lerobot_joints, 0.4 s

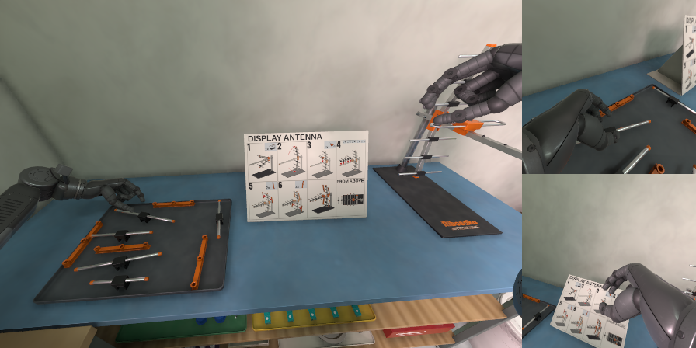R joints 76 33 3 107 73 -99 34, 488 -219 424, 26 64 -72, 86 18 47, 24, tips 15 28 124, 24 66 125, 6 66 125, -10 40 66, -22 39 59. L joints 53 68 -31 57 116 -74 -15, 523 498 86, -6 -64 -76, -100 8 1, 18, tips 15 -24 125, 15 -70 125, 6 -44 75, -10 -40 66, -21 -39 60. Torso joints 214. Base. Head 9 29. Camera 144 15 516, 80 13 -58, 15 -99 -2
{"right_j1.pos": 76.2, "right_j2.pos": 32.7, "right_j3.pos": 2.7, "right_j4.pos": 106.8, "right_j5.pos": 73.0, "right_j6.pos": -98.8, "right_j7.pos": 34.1, "right_grip.pos": 25, "right_thumb_x.pos": 14.9, "right_thumb_y.pos": 27.6, "right_thumb_z.pos": 124.5, "right_index_x.pos": 23.7, "right_index_y.pos": 66.2, "right_index_z.pos": 125.4, "right_middle_x.pos": 6.2, "right_middle_y.pos": 66.0, "right_middle_z.pos": 125.3, "right_ring_x.pos": -9.9, "right_ring_y.pos": 40.2, "right_ring_z.pos": 65.8, "right_little_x.pos": -21.6, "right_little_y.pos": 38.9, "right_little_z.pos": 59.0, "left_j1.pos": 52.6, "left_j2.pos": 67.8, "left_j3.pos": -31.1, "left_j4.pos": 57.3, "left_j5.pos": 116.2, "left_j6.pos": -74.0, "left_j7.pos": -15.1, "left_grip.pos": 19, "left_thumb_x.pos": 14.9, "left_thumb_y.pos": -23.7, "left_thumb_z.pos": 124.6, "left_index_x.pos": 15.4, "left_index_y.pos": -69.5, "left_index_z.pos": 125.5, "left_middle_x.pos": 6.0, "left_middle_y.pos": -43.7, "left_middle_z.pos": 74.7, "left_ring_x.pos": -9.9, "left_ring_y.pos": -40.0, "left_ring_z.pos": 66.3, "left_little_x.pos": -21.5, "left_little_y.pos": -39.1, "left_little_z.pos": 60.0, "t1.pos": 213.7, "forward.pos": 0.0, "left.pos": 0.0, "turn_left.pos": 0.0, "pan.pos": 8.6, "tilt.pos": 28.5}

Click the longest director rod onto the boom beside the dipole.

{"right_j1.pos": 76.2, "right_j2.pos": 32.7, "right_j3.pos": 2.7, "right_j4.pos": 106.8, "right_j5.pos": 73.0, "right_j6.pos": -98.8, "right_j7.pos": 34.1, "right_grip.pos": 25, "right_thumb_x.pos": 15.1, "right_thumb_y.pos": 27.1, "right_thumb_z.pos": 124.2, "right_index_x.pos": 23.7, "right_index_y.pos": 66.2, "right_index_z.pos": 125.4, "right_middle_x.pos": 6.2, "right_middle_y.pos": 65.8, "right_middle_z.pos": 125.2, "right_ring_x.pos": -9.9, "right_ring_y.pos": 40.4, "right_ring_z.pos": 65.1, "right_little_x.pos": -21.4, "right_little_y.pos": 39.2, "right_little_z.pos": 58.7, "left_j1.pos": 49.6, "left_j2.pos": 66.1, "left_j3.pos": -30.4, "left_j4.pos": 55.2, "left_j5.pos": 116.9, "left_j6.pos": -72.5, "left_j7.pos": -19.2, "left_grip.pos": 19, "left_thumb_x.pos": 15.0, "left_thumb_y.pos": -23.6, "left_thumb_z.pos": 124.6, "left_index_x.pos": 14.6, "left_index_y.pos": -69.7, "left_index_z.pos": 125.9, "left_middle_x.pos": 5.6, "left_middle_y.pos": -43.8, "left_middle_z.pos": 74.3, "left_ring_x.pos": -10.2, "left_ring_y.pos": -40.0, "left_ring_z.pos": 66.6, "left_little_x.pos": -21.0, "left_little_y.pos": -39.1, "left_little_z.pos": 59.7, "t1.pos": 213.7, "forward.pos": 0.1, "left.pos": -0.2, "turn_left.pos": 0.0, "pan.pos": 8.5, "tilt.pos": 28.5}
